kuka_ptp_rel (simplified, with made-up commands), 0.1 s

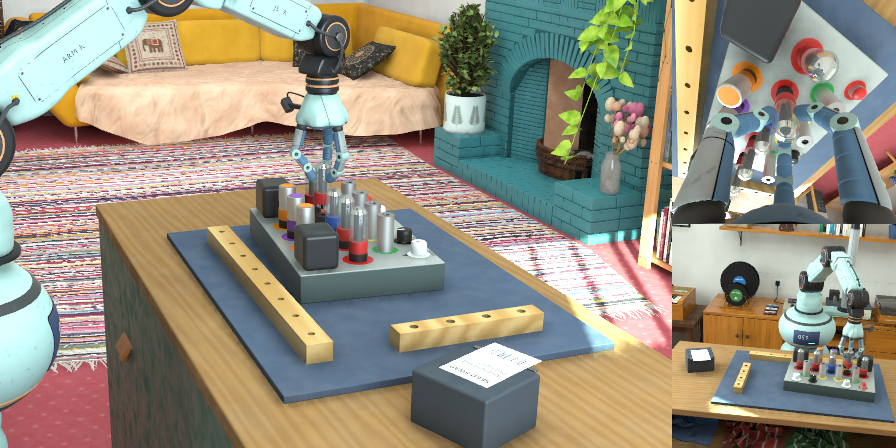R joints -17 47 63 -2 66 23, 609 185 155, 0 -1 -100, 100 -9 1, 23, tips 0 -18 146, 18 10 145, -17 10 146. Torso joints 311. Base. Camera -72 -1504 646, 37 88 -31, 92 -38 1

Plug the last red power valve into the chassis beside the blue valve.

PTP_REL {A1 -0.01, A2 0.04, A3 -0.07, A4 -0.01, A5 0.03, A6 0.01}
GRIP(7.8)
SET_index({index_x -0.8, index_y -0.1, index_z -0.9})
